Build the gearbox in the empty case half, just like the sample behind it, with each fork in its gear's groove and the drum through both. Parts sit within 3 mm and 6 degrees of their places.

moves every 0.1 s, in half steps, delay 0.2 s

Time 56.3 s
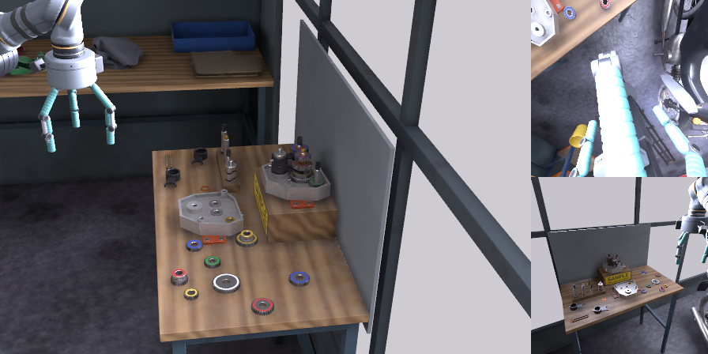C530 R404671590500600500535500406128e356630604

hold
B504499498
B514497493
B528495486
B542493479
B551492474
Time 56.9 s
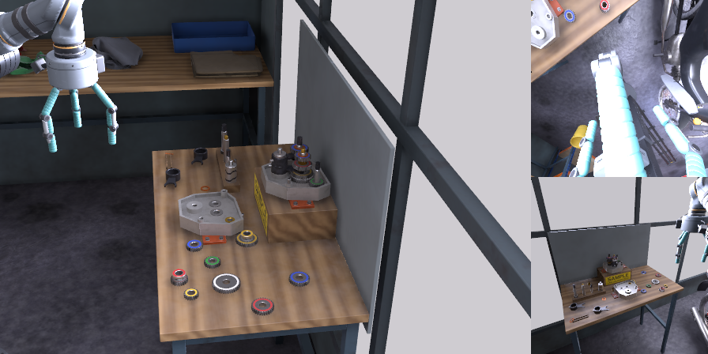C530 R410671587501600500532500405128e362630603

B557492471
B560493469
B558495470
B551496473
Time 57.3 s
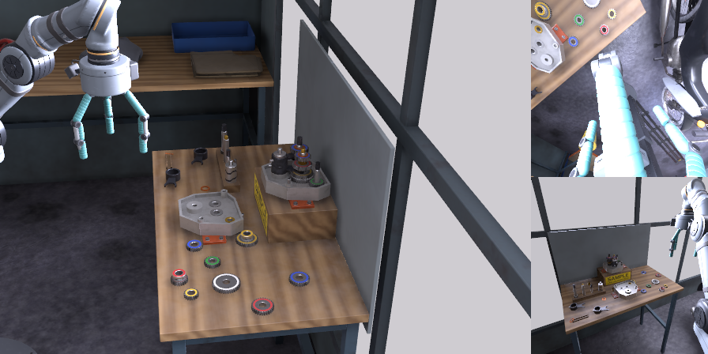C530 R429671580501600500524500403128e383630599

B543497478
B527499484
B509500491
hold
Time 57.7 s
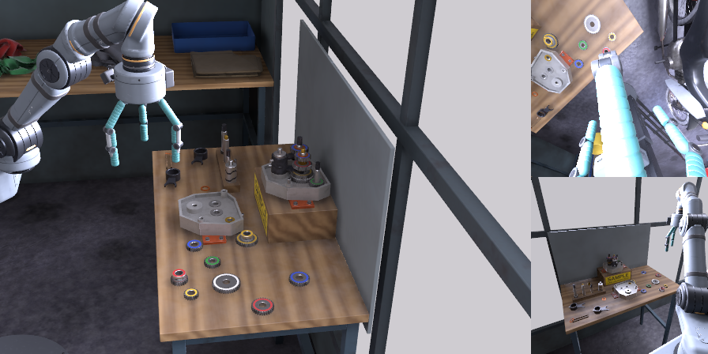C530 R444672573500600500518500402128e400630595

hold
hold
hold
hold
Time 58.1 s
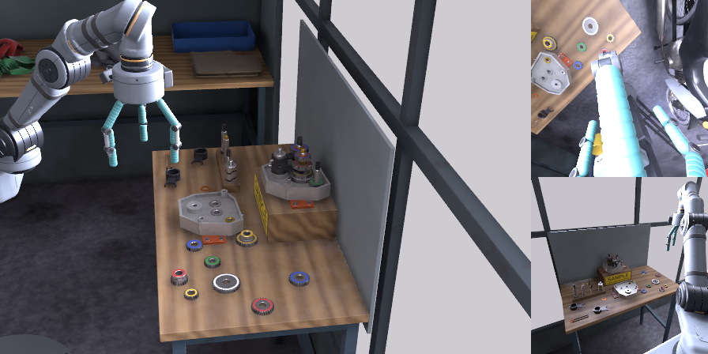C530 R443671573501600500517500401128e399630595

hold
R501506523500498500460
R510516549500496497460
R518522579499494496460
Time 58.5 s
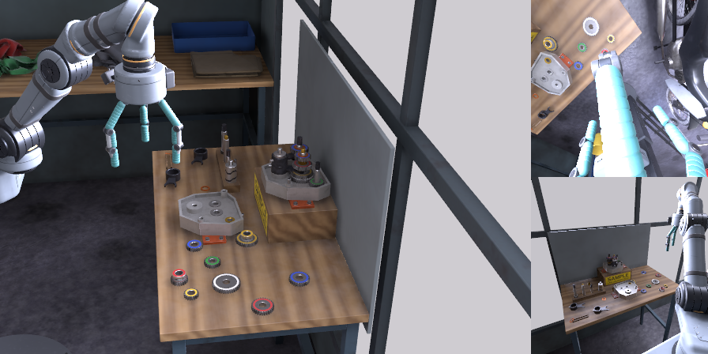C530 R443672574500600500518500402128e398628596

R518526598500492494460
R519528605500492494460
R520528604500492494460
R520530604500492494460
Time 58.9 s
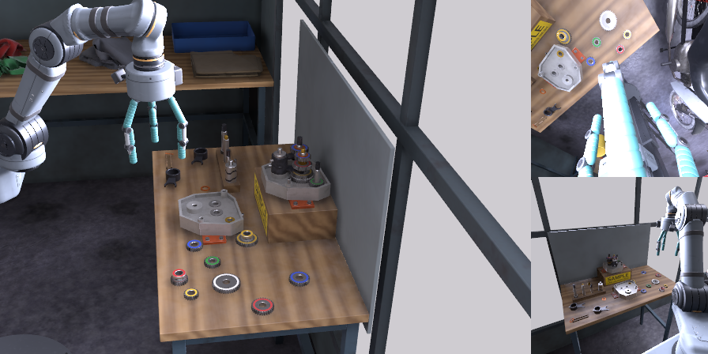C530 R447678594503600501523500403096e391620610

R522530605500492494460
R520530604500492494460
R519530602499492496460
R519528602500492494468
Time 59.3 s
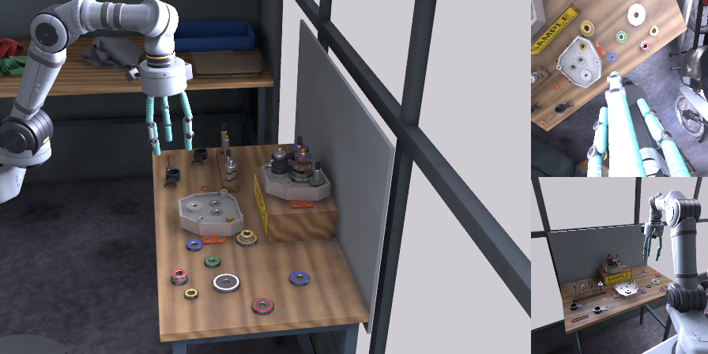C530 R452684617507600501528499404060e388618622

R520528604500492494500
R519530605500492494500
R519532605500492494500
R520530607500492494500
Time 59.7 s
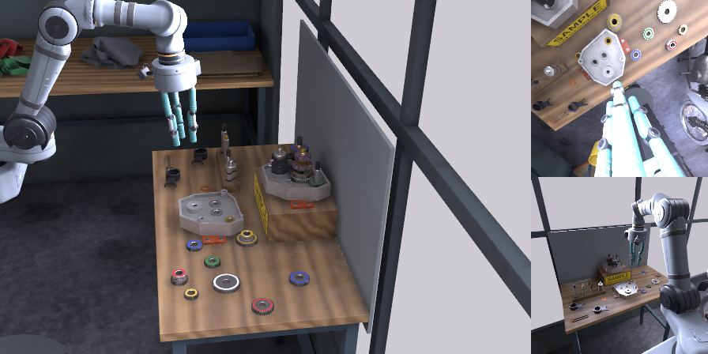C530 R456691639510599501534497406028e390618633

R520530604499492493500
R519530602499492493500
R520528604500490494500
R522528605500490494500
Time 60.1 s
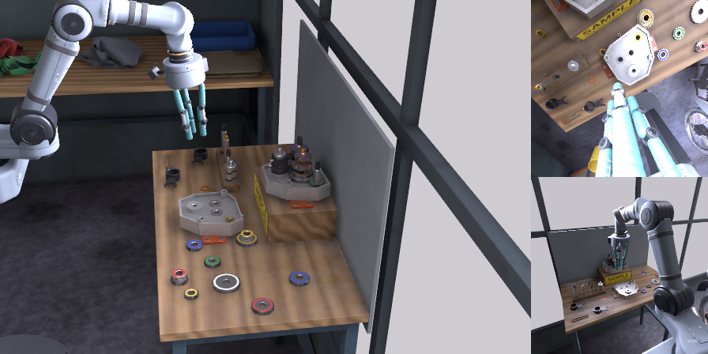C530 R461699665515599501540495408028e394620645

R520532604500492494500
R520530604499492493500
R520528604499492493500
R520530604500492494500
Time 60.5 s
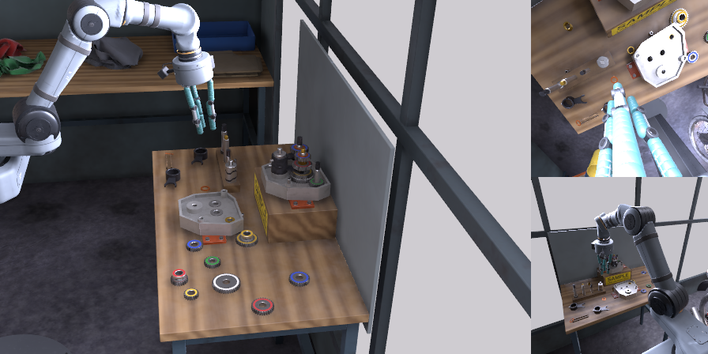C530 R466705688518598501545492411028e399625659

R520532604500492494500
R520530604499492493500
R521528601499492493500
R520526594500492494500
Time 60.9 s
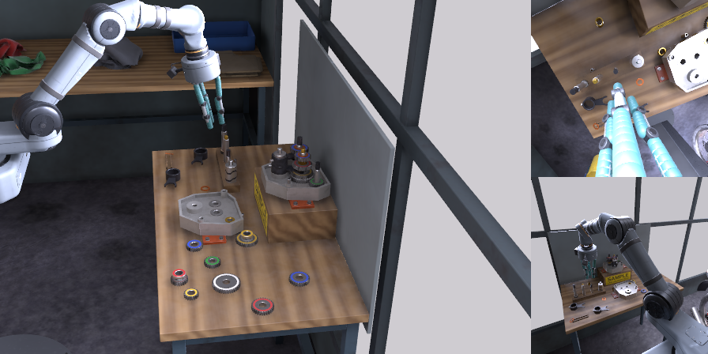C530 R469711708521598501549490414028e404634675

R518524582500494494500
R514518562500496494500
R510512539500496497500
R507504520
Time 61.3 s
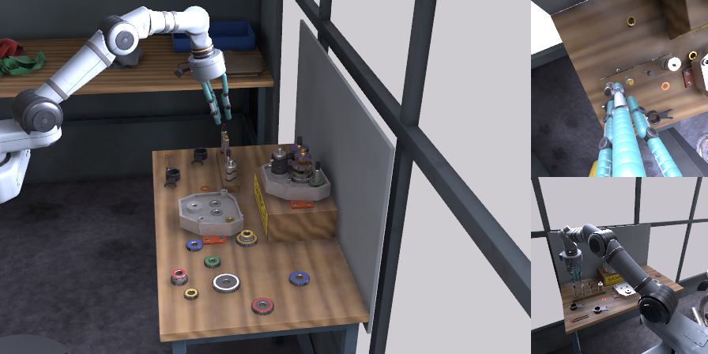C530 R473717726524597501553488416028e408646689

R505502509
hold
R500500503
hold
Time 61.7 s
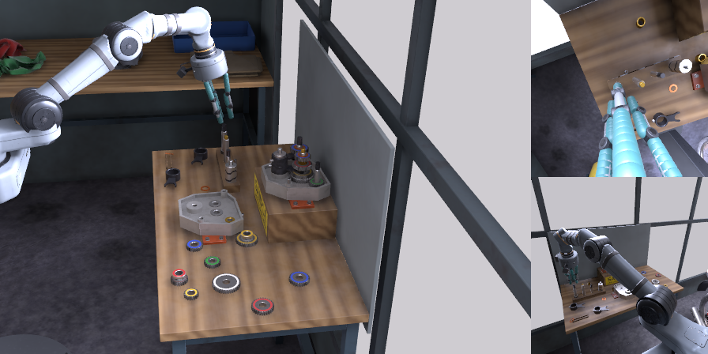C530 R474717729525597502554488417028e409649691

hold
hold
R503510500
R507522502
R508528501
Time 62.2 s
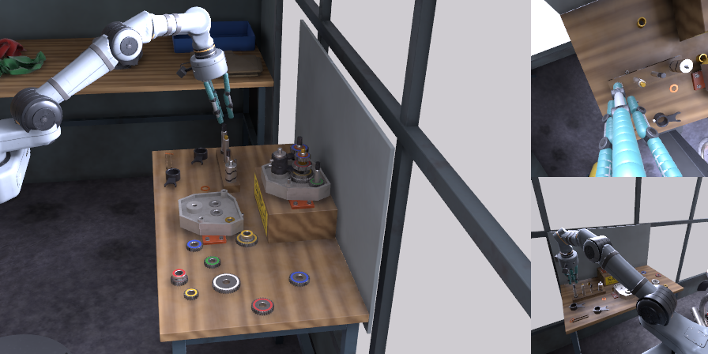C530 R474717729525597502554488417028e409649692

R508528501
R506524500
R504520502
R504516502
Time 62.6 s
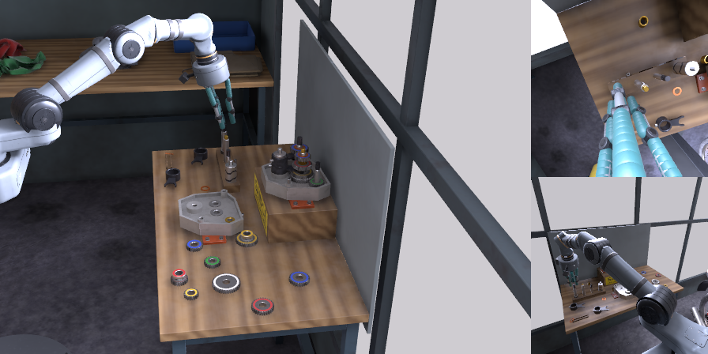C530 R475723729525597502554488417028e411652692

R504510502
hold
hold
R500498500500500500482
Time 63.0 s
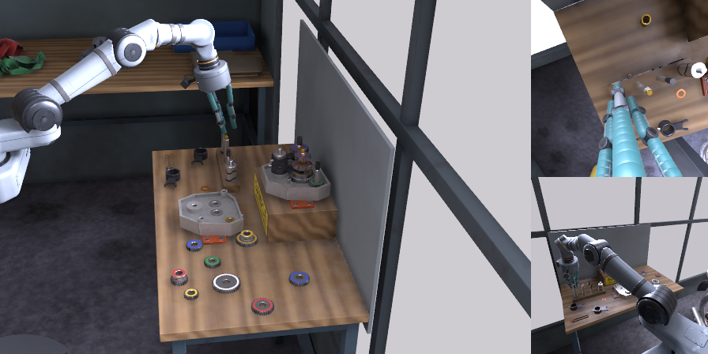C530 R476726729525597502554488417028e411653692

hold
hold
hold
hold
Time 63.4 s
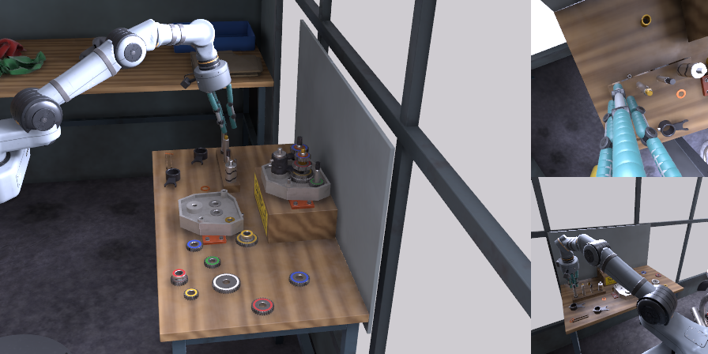C530 R476726729525597502554488417019e411654692

hold
R500496500
R500476500
R499452498
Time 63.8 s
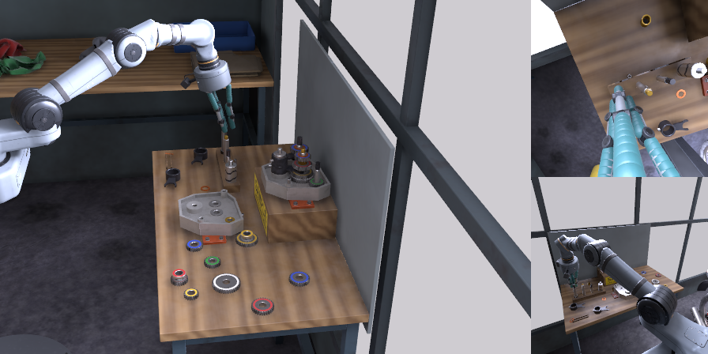C530 R476726729525597502554488417017e411654692

R492444497
R487450490
R471468472e479444460
R457486453e468424435
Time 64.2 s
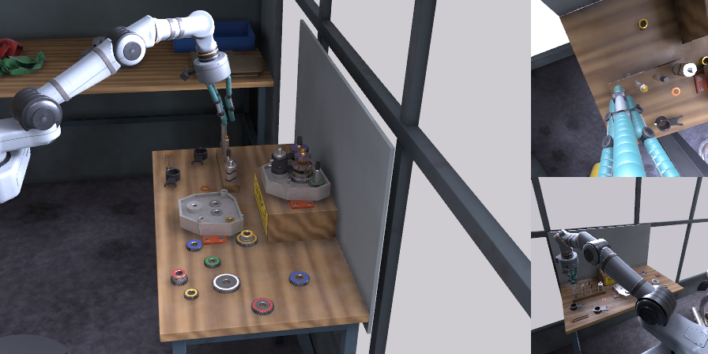C530 R475717729525597502554488417017e410650692

R462492425e471426423
R481492403e481442416
R499496391
R509496387
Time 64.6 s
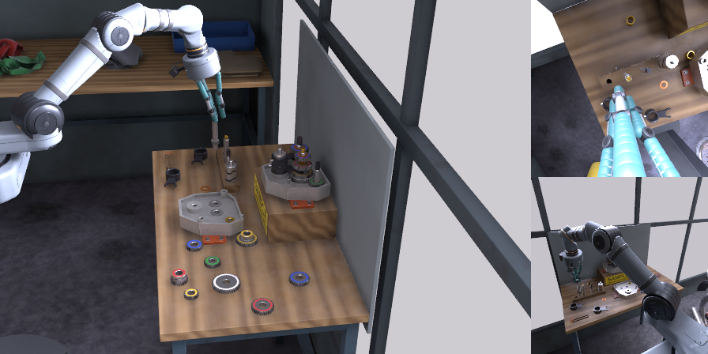C530 R468714717526597502554487417017e403635676

R512494387498500501500
R512494387
R511494390
R514494390
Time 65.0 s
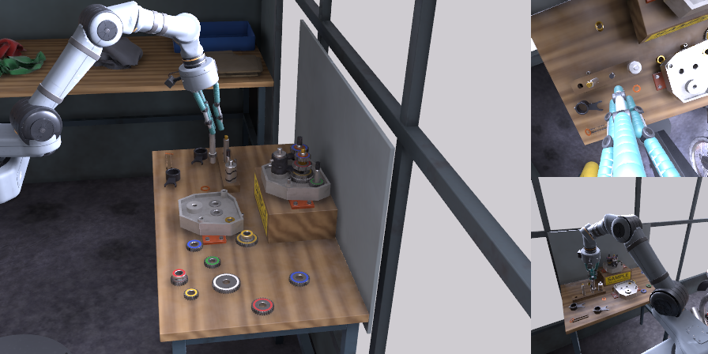C530 R470713692525597502554488417017e402628659

R513494389
R511492390
R511494396
R510498407
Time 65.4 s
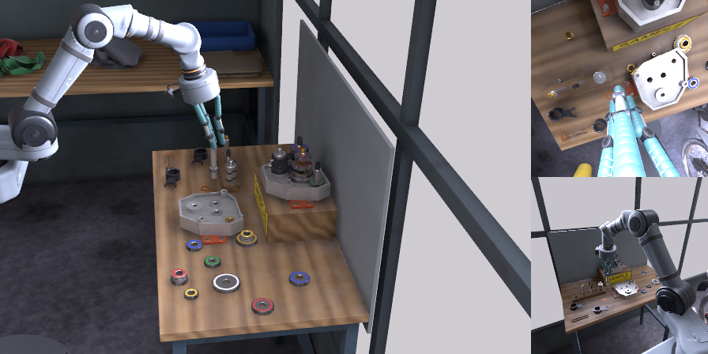C530 R473711665525597502554487417017e401625644

R508508430
R504520462
R501522486
R499516498
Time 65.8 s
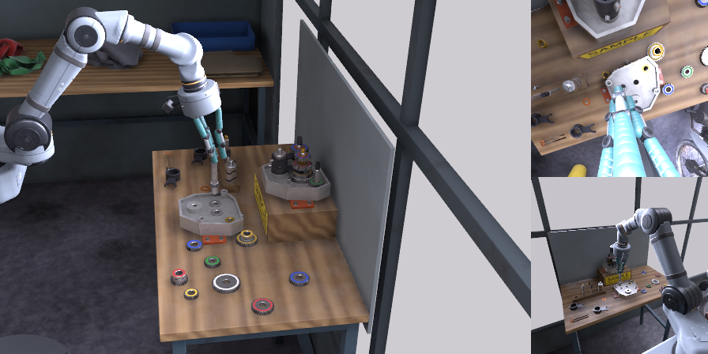C530 R475713650525597502554488417017e401625636

hold
R500500500
hold
hold
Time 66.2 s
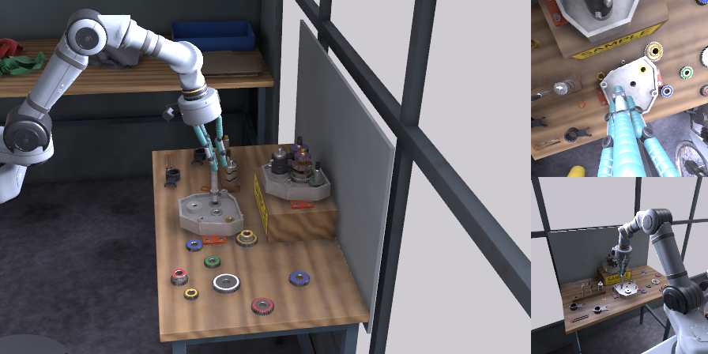C530 R474716649525597501554487417017e402625636

hold
R498500501
R498502501
R498506501
R498514501
R497520500
